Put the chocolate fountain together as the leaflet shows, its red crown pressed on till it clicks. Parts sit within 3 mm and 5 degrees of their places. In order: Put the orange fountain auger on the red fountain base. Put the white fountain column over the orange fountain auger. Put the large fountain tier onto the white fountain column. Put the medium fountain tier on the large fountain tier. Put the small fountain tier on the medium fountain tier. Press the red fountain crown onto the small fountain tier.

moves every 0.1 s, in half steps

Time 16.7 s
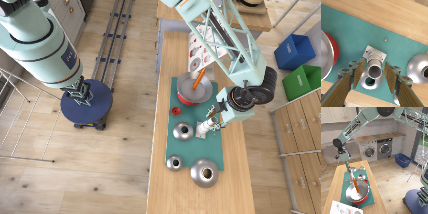C567 R577675307500600500513500401054e483534350

hold
R500500500500500500460
R500500500500500500460
R500500500500500500460
R500500500500500500460
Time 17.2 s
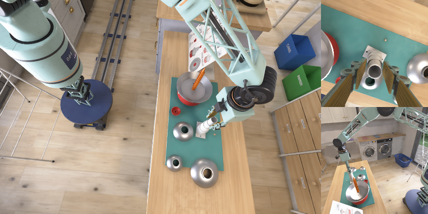C567 R577675307501600500513500401039e483534350

R500500500500500500460
hold
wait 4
R500498500
R500488500
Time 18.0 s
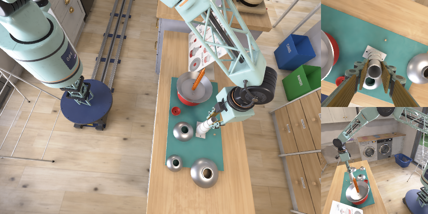C567 R577675307501600500513500401033e483534350

R500474500
R498444506
R497420515
R496398528499498502500
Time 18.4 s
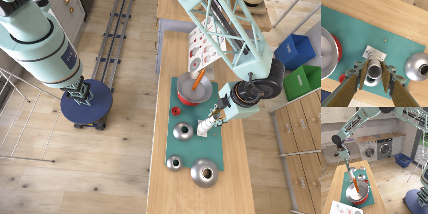C567 R577666308501600500513500401033e480528352

R494394537499496502500
R493396543501496503500
R491396547502496501500
R490398551502496501500
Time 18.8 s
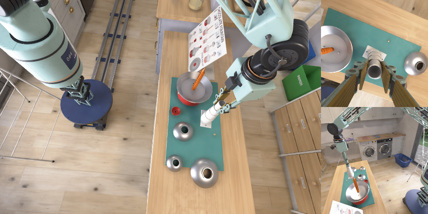C567 R576644317501600499516499401033e474514360

R489400555501496503500
R490404558501496503500
R489406560502496504500
R488406564503496502500
